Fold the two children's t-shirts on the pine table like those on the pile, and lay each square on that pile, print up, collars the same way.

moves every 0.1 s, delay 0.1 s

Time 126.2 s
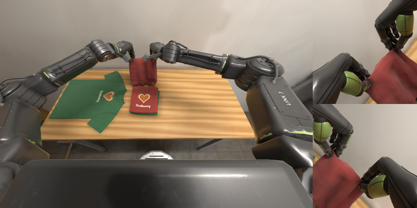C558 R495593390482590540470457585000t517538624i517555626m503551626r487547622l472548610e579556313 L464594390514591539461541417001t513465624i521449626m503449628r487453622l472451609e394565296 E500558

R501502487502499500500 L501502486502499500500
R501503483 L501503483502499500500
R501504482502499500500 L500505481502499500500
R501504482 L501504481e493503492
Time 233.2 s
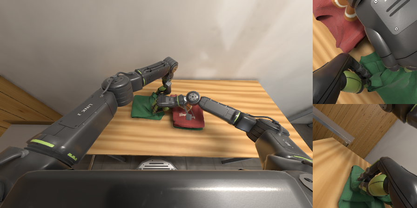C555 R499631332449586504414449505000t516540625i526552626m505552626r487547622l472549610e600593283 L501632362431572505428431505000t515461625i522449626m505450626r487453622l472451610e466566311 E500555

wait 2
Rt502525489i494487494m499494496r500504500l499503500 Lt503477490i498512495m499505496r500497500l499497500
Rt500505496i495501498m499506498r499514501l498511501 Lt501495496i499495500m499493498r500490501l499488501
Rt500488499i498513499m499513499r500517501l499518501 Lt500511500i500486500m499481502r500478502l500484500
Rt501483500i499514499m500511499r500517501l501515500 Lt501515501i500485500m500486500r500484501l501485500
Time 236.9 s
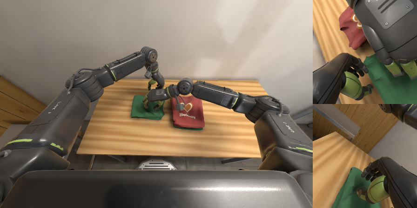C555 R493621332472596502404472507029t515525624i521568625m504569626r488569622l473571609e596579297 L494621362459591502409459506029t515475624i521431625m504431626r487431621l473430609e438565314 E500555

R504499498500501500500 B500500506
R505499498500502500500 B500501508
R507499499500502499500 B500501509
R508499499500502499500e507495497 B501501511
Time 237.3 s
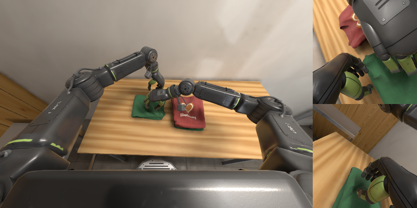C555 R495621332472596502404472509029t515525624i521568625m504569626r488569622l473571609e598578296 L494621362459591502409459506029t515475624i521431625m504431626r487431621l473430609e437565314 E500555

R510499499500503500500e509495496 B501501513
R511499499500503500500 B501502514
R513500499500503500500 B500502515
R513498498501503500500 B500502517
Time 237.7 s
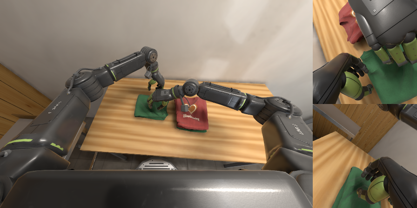C555 R499621332472596503405472512029t515525624i521568625m504569626r488569622l473571609e601576294 L494621362459591502409459506029t515475624i521431625m504431626r487431621l473430609e438565314 E500555

R515499497500504500500 L499499498 B500502519
R516499497500504500500 B501502520
R516499497500504500500 B501502521
R517499498500505500500 B501502522
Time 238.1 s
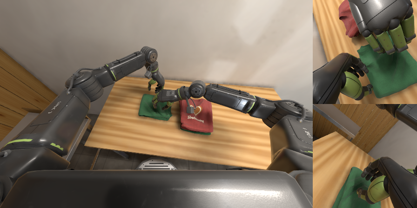C555 R506620331472596505406472517029t515525624i521568625m504569626r488569622l473571609e607576290 L494621362459591502409459505029t515475624i521431625m504431626r487431621l473430609e438565315 E500555

R518499497500505500500 B501502523
R518499496500505499500 B501502523
R518499495500504499500 B500502524
R519499495500504500500 B500502524
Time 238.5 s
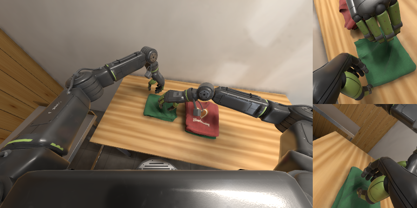C555 R515620330473596507407472525029t515525624i521568625m504569626r488569622l473571609e614573283 L494621362459591502409459506029t515475624i521431625m504431626r487431621l473430609e437565314 E500555

R519499494500505500500 B501503525
R519499495500505500500 B501503524
R518500495500505500500 B501502524
R517499494500505500500 B501502524
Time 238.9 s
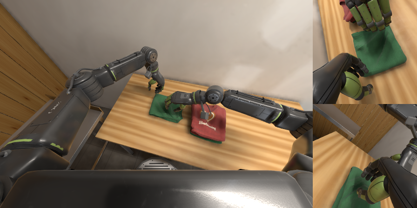C555 R524621329473596509409472531029t515525624i521568625m504569626r488569622l473571609e620571276 L494621362459591502409459506029t515475624i521431625m504431626r487431621l473430609e437565314 E500555

R518499493500505500500 B501502524
R517499493500504499500 B500502523
R516499493500504499500 B500502522
R515499493500504500500 B501503521
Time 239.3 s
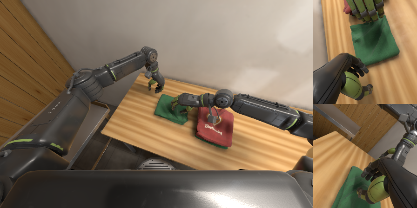C555 R530621326474596511411472537029t515525624i521568625m504569626r488569622l473571609e624569269 L494621362459591502409459506029t515475624i521431625m504431626r487431621l473430609e438565314 E500555

R514499493500504500500 B501502520
R513499495500504500500 B501502519
R513499495500504500500 B500502518
R512499494500503500500 B500502516
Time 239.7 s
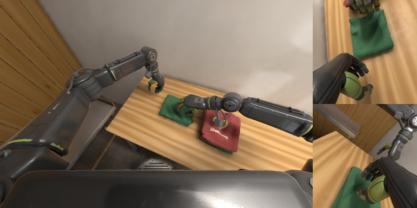C555 R537621324475596512414472542029t515525624i521568625m504569626r488569622l473571609e627566263 L494621362459591502409459506029t515475624i521431625m504431626r487431621l473430609e438565314 E500555

R509499494500503500500 B500501514
R508499494 B501501513
R507499495500502500500 B501501511
R506499497500502500500 B500501509
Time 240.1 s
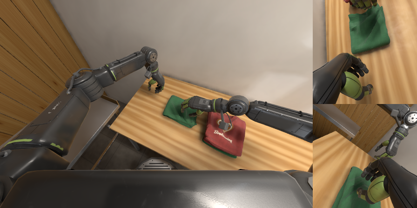C555 R542621322475596513416472546029t515525624i521568625m504569626r488569622l473571609e629563258 L494621363459591502409459506029t515475624i521431625m504431626r487431621l473430609e438565315 E500555

R504499497 B500501507
R503499496500501499500 B500500506
R501499497 B500500504
hold
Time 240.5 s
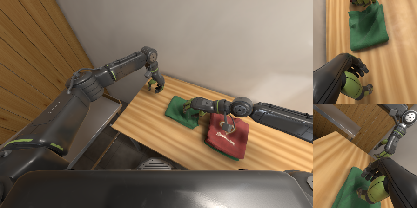C555 R545621321476596514417472548029t515525624i521568625m504569626r488569622l473571609e630561255 L494621362459591502409459506029t515475624i521431625m504431626r487431621l473430609e438565315 E500555

R500499499
hold
hold
R499499501 L498498498500498499500
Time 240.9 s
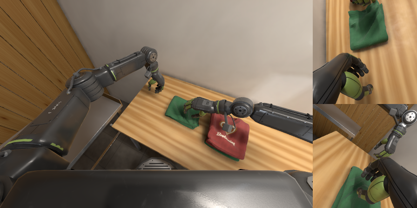C555 R545621321476596514417472548029t515525624i521568625m504569626r488569622l473571609e630561255 L494621362459591502409459506029t515475624i521431625m504431626r487431621l473430609e438565315 E500555

R499499504499499499500 L498498497500495499500
R499499507499498499500 L497498496500492498500
R499498510498497499500 L497497496500490497500
R500498512497497498500 L496496495501487497500
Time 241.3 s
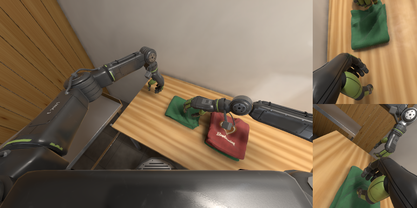C555 R545621323477596512416474547029t515525624i521568625m504569626r488569622l473571609e629563258 L493621362461592499408461498029t515475624i521431625m504431626r487431621l473430609e434566314 E500555

R499498514497496497500 L496496494501484496500
R498499515497496497500 L496496493500483495500
R498499516497496498500 L496496493500482495500
R498500516497496498500 L496496493500482496500
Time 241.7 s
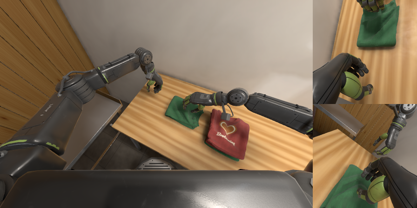C555 R545621329479598507413478543029t515525624i521568625m504569626r488569622l473571609e627565263 L493620359467594492408466479029t515475624i521431625m504431626r487431621l473430609e428567313 E500555

R498500515497496497500 L496497494500482496500
R497499515497496497500 L497497494500482496500
R496499515497495498500 L497498493500482495500e485501495
R496499515498495498500 L496498493500482495500
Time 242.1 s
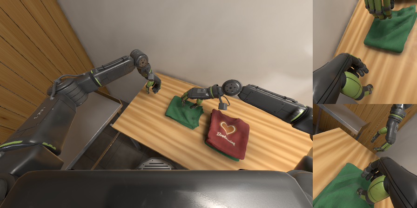C555 R545621336482598500409484539029t515525624i521568625m504569626r488569622l473571609e623568271 L492619357476596484416471455029t515475624i521431625m504431626r487431621l473430609e422569310 E500555

R496499515498496497500 L496498494501481496500
R495500514497496497500 L498499494501482496500
R494500514497496497500 L499499493502482497500
R494501513497496497500 L499500492502483497500
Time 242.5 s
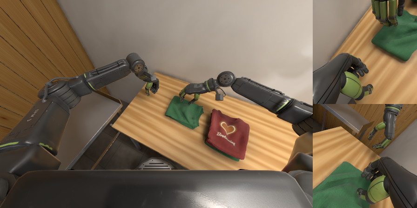C555 R544621342486599495406488533029t515525624i521568625m504569626r488569622l473571609e618570279 L492619354487597480429477433029t515475624i521431625m504431626r487431621l473430609e416570308 E500555

R493501514497496497500 L501500491502483497500
R492502514497496497500 L502500492501482497500
R491502514498496496500 L502500491501482497500
R491503514498496496500e480498521 L503501491502483497500
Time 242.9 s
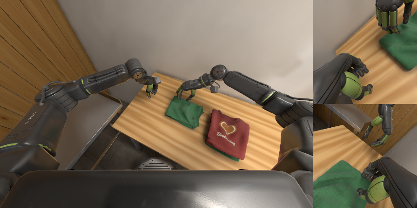C555 R541622349490599489404494528029t515525624i521568625m504569626r488569622l473571609e611571288 L492619351496598481449482416029t515475624i521431625m504431626r487431621l473430609e413572306 E500555

R491504513497497497500 L504501490502483497500
R491505513497497497500 L505501490502483497500
R490506512497496496500 L506501491502482497500
R490506511498496496500 L506501492502482497500
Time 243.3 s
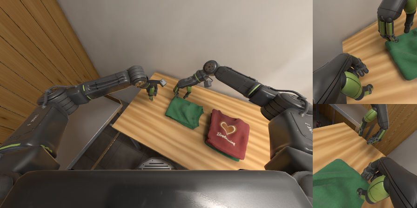C555 R538625355497599484402500522029t515525624i521568625m504569626r488569622l473571609e600571298 L495620347506599484474487404029t515475624i521431625m504431626r487431621l473430609e413576305 E500555

R490507510498496497500 L506502492501483498500e509506502
R491508509498497497500 L507502492501483498500e511505503
R491508507498497497500 L508501493502483498500
R492509506 L508502493502484498500
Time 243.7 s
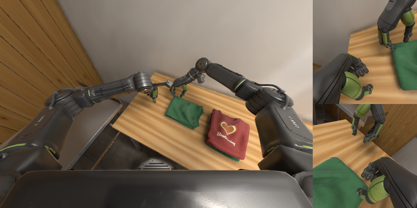C555 R534628359502598480402505517029t515525624i521568625m504569626r488569622l473571609e593571302 L498621345513599488496489401029t515475624i521431625m504431626r487431621l473430609e417578305 E500555

R494510504500498499500 L509503493501485498500
R496508502500498499500 L510503494500486499500
R497505501 L510503494500486499500
R498502500500500499500 L511505493501486499500
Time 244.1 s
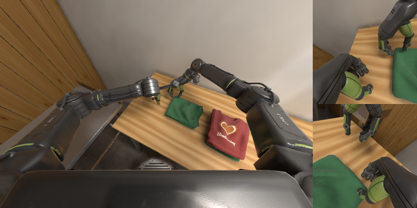C555 R532632362504598479401508514029t515525624i521568625m504569626r488569622l473571609e587573305 L502622343517598494519490402029t515475624i521431625m504431626r487431621l473430609e424582306 E500555

L511505493501486499500
L512505493501485499500
L512506493501485499500
L512506493501486499500
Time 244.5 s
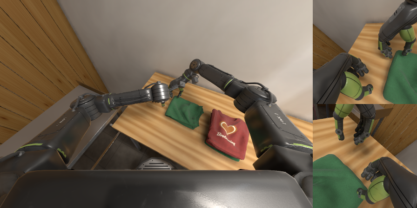C555 R531633362505598479401508514029t515525624i521568625m504569626r488569622l473571609e585573306 L508625340520598500542491410029t515475624i521431625m504431626r487431621l473430609e435587306 E500555

L512507493501486499500e523506499
L513508493501487499500
L512509494501489499500
L511509494500492499500
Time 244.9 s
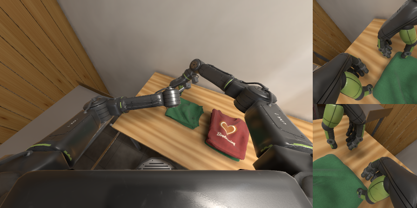C555 R531633362505598479401508514029t515525624i521568625m504569626r488569622l473571609e585573306 L514628338521598505559492420029t515475624i521431625m504431626r487431621l473430609e445590304 E500555

L509508494500494500500
L506506496501495500500
L504505497501496500500
L502502498
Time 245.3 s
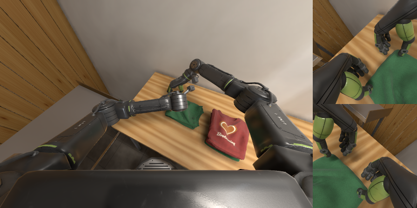C555 R531633362505598479401508514029t515525624i521568625m504569626r488569622l473571609e585573306 L517632336520598507566492425029t515475624i521431625m504431626r487431621l473430609e449592303 E500555

hold
L499499499
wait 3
R499501499 L499501499
R499504499 L498504500
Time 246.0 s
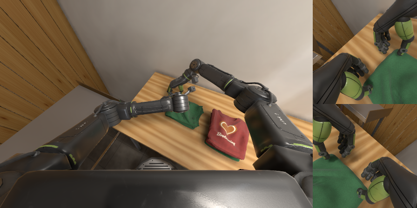C555 R531633362505598479401508514029t515525624i521568625m504569626r488569622l473571609e585573306 L518633336520598508567492426029t515475624i521431625m504431626r487431621l473430609e450593303 E500555

R499507499 L498508500
R499509499 L498510499
R499510499 L498511499500501499500
R499510498 L498511500
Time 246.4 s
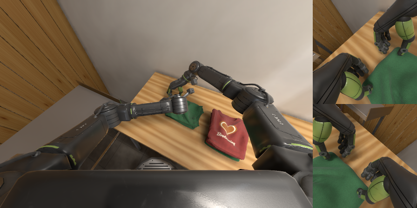C555 R531637362505598479401508514029t515525624i521568625m504569626r488569622l473571609e584575306 L518637336520598508567492426029t515475624i521431625m504431626r487431621l473430609e450594302 E500555

R498509498 L499510500
R498509499 L499510499
R499507499 L499508499
R499505499 L498506499
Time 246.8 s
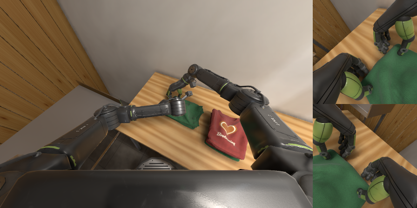C555 R531641362505598479401508514029t515525624i521568625m504569626r488569622l473571609e582577305 L517642336521597507566491425029t515475624i521431625m504431626r487431621l473430609e449596300 E500555

R499502499
hold
Lt500497500m500501500r500505500l500505500
Lt500493499i500502500m500502499
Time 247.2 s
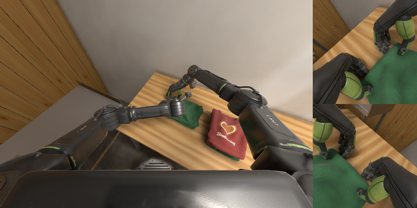C555 R531642362505598479401508514029t515525624i521568625m504569626r488569622l473571609e582578306 L517643336521597507566491425029t515475624i521431625m504431626r487431621l473430609e449597300 E500555

Rt500500501 Lm500502499
Lt500496499m500502499r500502500l500502500
L499500500t500499500m500501500r500502500
Lt500501500l500501500
hold
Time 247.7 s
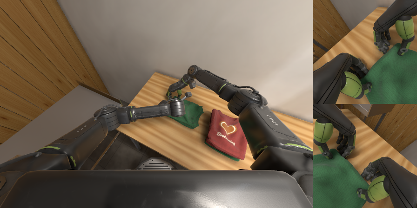C555 R531642362505598479401508514029t515525625i521568625m504569626r488569622l473571609e582578306 L517643337521597507566491426023t516471623i521433625m504434625r487438621l473436609e449597300 E500555

Lt500501500l500501500
hold
Rt500500499 Lt500501500i500499500
Lt500502501
R500500498 L499500500
R500501498t499500500 L499501500
hold
R499500499 Lr500501500
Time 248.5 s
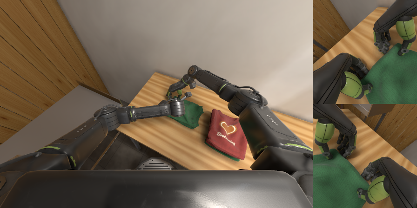C555 R531642362505598479401508514029t515526624i521568625m504569626r488569622l473571609e582578305 L517643337521597507566491426025t515473624i521432625m504434625r487438621l473436609e449597300 E500555

R499501499 L500501499
hold
L500501499
hold
hold
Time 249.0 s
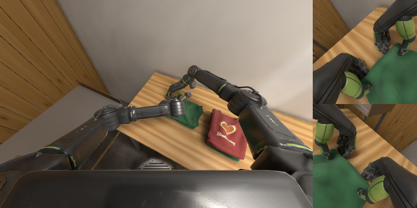C555 R531642362505598479401509514029t515525624i521568625m504569626r488569622l473571609e582578306 L517644337521597507566491426024t515472624i521432625m504434625r487439621l473436609e449597300 E500555

Rt500501500i500499500m500497499r500497500l500498500 L500501499
R500501498t500504500i500496500m500494499r500495500l500495500 Lt500493498i500504499m500502500
R501501498m500495500r500495500 L501501498t501482495i499510498m500505499
R501501498t500504500i500496500m500496500r500495500l500495500 L502501498t503473490i499514496m500508498
R501501497t500504500i500496500m500496500r500495500l500495500 L501501498t502476491i499512497m500507498r500501500l500501500
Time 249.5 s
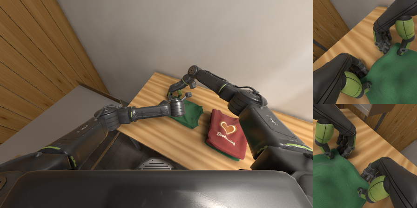C555 R532642362505598479401508514022t515528624i521565625m504563625r488563622l472565609e582578306 L518644337521597507566491425005t516459621i520439623m504438624r487439621l473436609e449597300 E500555

R501502497t500504500i500496500m500495500r500495500l500495500 L501501498i500510497m500506498r500502500l500503500
R502501498t500505500i500495500m500495500r500495500l500495500 L501501498t501486494i500511497m500506498r500502500
R502501498t501505500i500495500m500495500r500495500l500495500 L501501497t501485493i500512496m500507498r500503500l500503500
R502501497t501505500i500495500m500495500r500495500l500495500 L502501497i500513496
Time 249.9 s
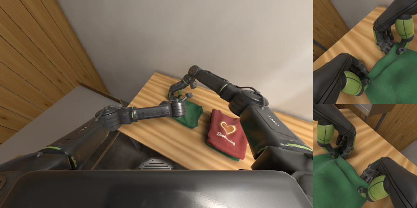C555 R532642362506598479401509514015t514531624i521561626m504558625r488558622l472560609e583578305 L518644337521597508566492426002t517457620i521439624m504440624r487441621l472439609e450597300 E500555

Rt500506500i500494500m500495500r500495500l500495500 L502501497t501484493m501507498r500502500l500502500
R502502497t500506500i500493500m500494500r500495500l500495500 L502501497i499513496m501507498r500502500
Rt500502499i500492499m500493499r500494500l500495500 Lt501483492i499514495m501508497l500502500
R502501498i499491498m500493499r500494499l500495500 L502502498m500508497r500502500
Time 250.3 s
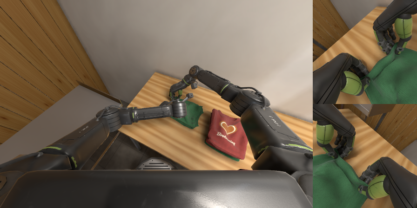C555 R533642362505598479401508514008t515533625i522557627m504554627r488551622l472552609e584578305 L519644336521597508566492426002t517457621i521439625m504440625r487443621l472442609e451597300 E500555

R502501498t500502499i499490498m500492499
L501501498t501482492
Rt500512497m501496497r500499500
R501502499t502525492i499488495m501493495 Lm500508497l500501500
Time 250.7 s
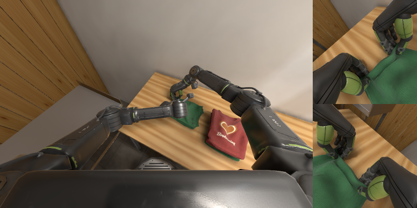C555 R533642361505598479401508514006t515531625i521552626m504550627r487547622l472549609e584578305 L520644336521597508566492426001t517456621i522439625m504441625r487445621l472443609e451597300 E500555

Rt503535486i498483492m501490494 L500502498i498515495r500501500
Rt503534486i498482492 Lm501509497
hold
Rt504533486m502488494 Lt501481491i500516494r500501500l500501500
Rt504533486i500480492
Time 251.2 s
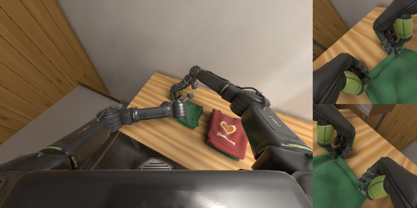C555 R534642362505598479401508514004t515534625i519552626m503551627r487547622l472549609e584578305 L520644336521597508566492425001t517456621i520439625m504441625r487445622l472443609e451598300 E500555

hold
Rm501487493 Lm500509496r500501500
Rt504534485
hold
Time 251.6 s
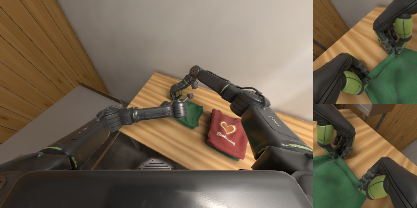C555 R534642362505598479401508514003t515533625i519551626m503551627r487547622l472549609e584578305 L520644336521597508566492425001t518456621i521439625m504441625r487446622l472444609e451598300 E500555

Ri500481491
Rm504488494
hold
hold
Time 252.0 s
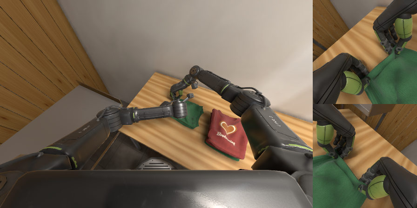C555 R534642362505598479401508514003t517534625i521552626m508551627r487547622l472549609e584578305 L520644336521597508566492425001t518456621i521439625m504441625r487446622l472444609e451598300 E500555

R500501498i498480491
hold
L500501498
R501498498500500501500 L500498498
R502493497 L501494498500501501500
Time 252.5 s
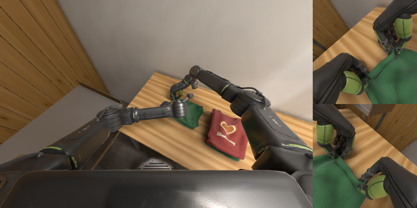C555 R534642361505598479401508514003t517534625i522551626m509551627r487547622l472549609e584578305 L520644336521597508566492425001t518456621i521439625m504441625r487446622l472444609e451597300 E500555

R502488497501501501500 L502489497501501502500e503489507
R502483497501501502500 L502484497501501502500e504482512
R503479497501501503500 L502479497501501502500e504479513
R504476496502501503500 L502476496501501502500e505477514
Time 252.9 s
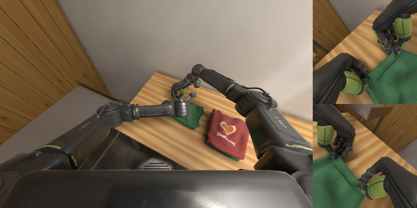C555 R535637360502598480401505515003t517534625i522551626m509551627r487547622l472549609e588577303 L520639335519598508565494424000t518456621i521439625m504442625r487446622l472444609e452594302 E500555

R506472495502502502500 L503473496502501503500e507473515
R507471494501502502500 L505471495502502503500e509473513
R508470494501502503500 L506470494501502503500e510471512
R508470493502502503500 L506470494501502502500e510472510
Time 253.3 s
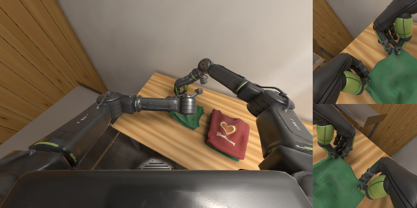C555 R538625358497598483402501518003t517534625i522551626m509552628r487547622l472549609e597572299 L523626333514598511564499423000t518456621i521439625m504442625r487446622l472444609e456580309 E500555

R509470492501502502500 L507470494501503502500e511471509
R510470492501503502500 L507471493501503502500i499517494e511470508
R511471492501503502500 L507471493501503502500e511469507
R511471491501503502500 L507471492501504502500e510471505
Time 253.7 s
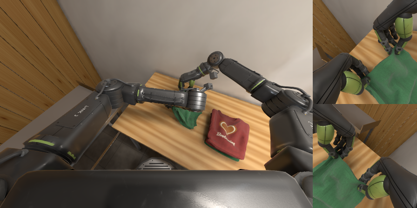C555 R542612355493599485402497522003t517534625i522551626m509552628r487547622l472549609e605567295 L526614331512599512560502420000t518456621i522439626m504442625r487446622l472444609e460567313 E500555

R510471491501504502500 L507471493501504502500r500501500l500501500e510472503
R510471491501505502500 L506472493502505502500m501509497e507469503
R510472491501505502500 L505473493502506502500t501480491e506468502
R510473489501506502500 L504473493501506502500e505467501
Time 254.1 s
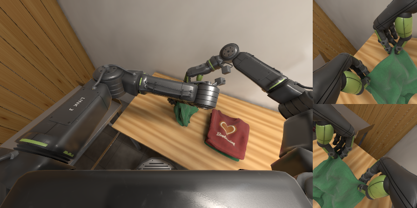C555 R546602352490599487404494528003t517534625i522551626m509552628r487547622l472549609e610564291 L529604329510599513555506417000t518456621i522440626m504443625r487447622l472445609e463557314 E500555

R510472489502507502500e509495492 L503472494501507502500m500509496e503466500
R510474489502508501500e515490483 L503474494502508502500t500479490i498518493r500501500l500501500e502469498
R510474488502509502500 L502474495502509502500e500472498
R509474488501509502500 L502475495501509502500i499519493e499473497
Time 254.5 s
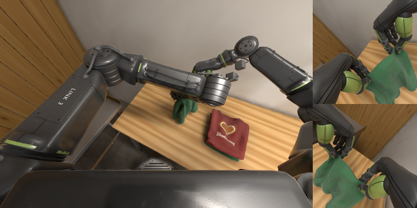C555 R551590347486599492409490539003t517534625i522551626m509552628r487547622l472549609e619558282 L531592327508599515544510411000t518456622i520439626m504443626r487448622l472446609e464541313 E500555

R508474489501509501500 L501474495502509501500e495471497
R508475489501510501500 L501475495502510501500m500510496e496474496
R508475488502510501500 L500475497502510501500e493475496
R507476488502510501500 L500476497501510501500r500501500l501501500e492475495
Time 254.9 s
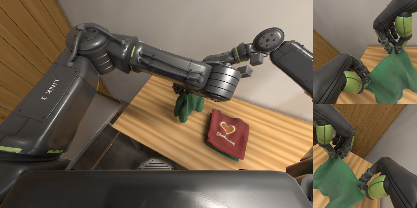C555 R555579343483598496415487552003t516534625i522551626m509552628r487547622l472549609e624554274 L532581325508598516530513406000t518456622i522439626m503444626r487448622l472446609e461529312 E500555

R506479489501510501500 L500479497501510501500e492478495
R505481490501509501500 L500482497501509501500e492486497
R504484492501508501500 L499484499502508501500t500478489e493493499
R503487493501506501500 L499487499501507500500e495495499
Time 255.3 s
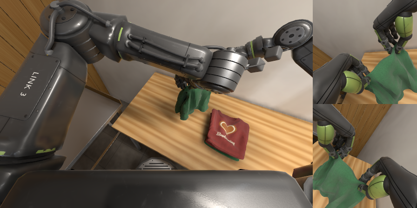C555 R557571339481598501424484563003t516534625i522551626m509552628r487547622l472549609e627551268 L532573325509598517517515403000t519456622i522439626m503444626r487449622l473447609e458522311 E500555

R502491494501505500500 L499490499501505500500i498519493e495497500
R501493495 L498493499501503500500e497498500
R500495497500502500500 L498496499500502500500
hold
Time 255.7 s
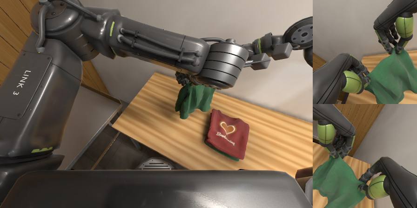C555 R558569338481598503427484566003t516534625i522551626m509552628r487547622l472549609e628550265 L532571325510598517512516402000t518456622i521439626m503444626r487449622l473447609e456521311 E500555

Li499520492
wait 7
R499499500 L498499499
R497499501500499500500 L497499500500499500500 B499500498
R495499502 L495499501 B499499496
